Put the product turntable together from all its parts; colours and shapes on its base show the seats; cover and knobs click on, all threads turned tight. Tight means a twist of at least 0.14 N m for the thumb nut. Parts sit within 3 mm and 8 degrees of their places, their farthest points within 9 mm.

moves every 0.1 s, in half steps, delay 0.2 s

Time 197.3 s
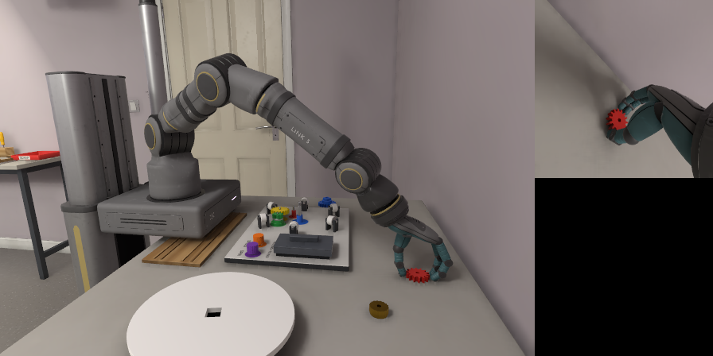C512 R563573386500600500597500474037t513515604i520565606m505564605e477485419

Rt500499500m500501500
Rt500505499m500498499
R498498500t501511498i500496499m500496498
R497486505500498500500t501515497i499494498m500493498
R491466515500492500500
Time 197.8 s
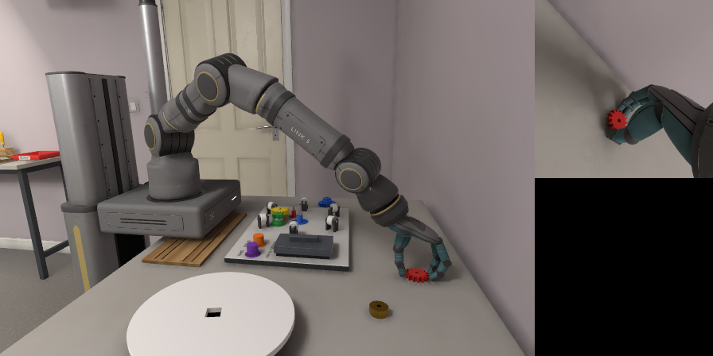C512 R563573386500600500597500474033t513516604i520561606m505561605e477484419

R470434547500472500500t501514497i499493498m500492498
R448406581500452500500i499495499
R427400613500434500500
R417414630500422500500
R413446639502418501500
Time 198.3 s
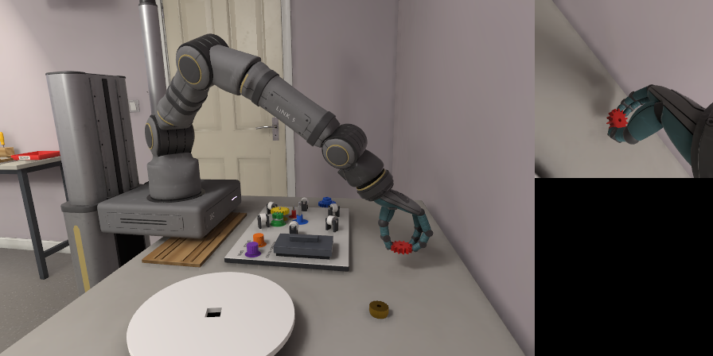C512 R555558399501600500600499500030t513517604i520559605m505561605e465472419

R413474639502416501500
R413492639502416501500
R413498639502416500500
R413500639502418500500
R413500639502418501500
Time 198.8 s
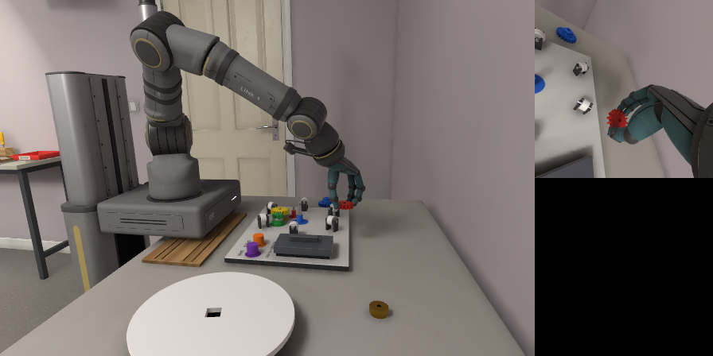C512 R535551432501600500579500561030t513517604i520559605m505561605e448466418

R414500637500418502500
R419502629500422502500
R436508600502440500500
R459516566502460501500
R481526531
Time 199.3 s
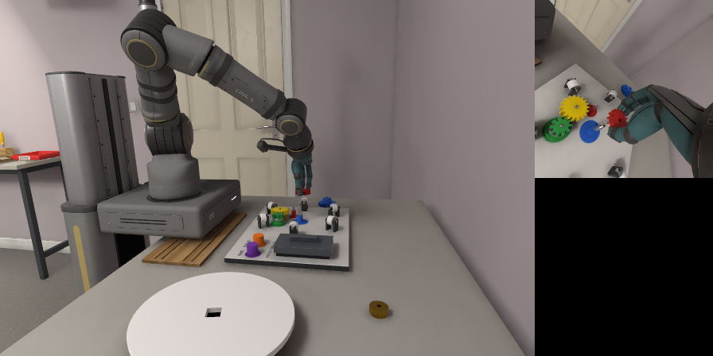C512 R516552462501600499530500595030t513517604i520559605m505561605e446465418

R493532512500492502500
R499534502
R500530500t499513498
R502520500
R501512498
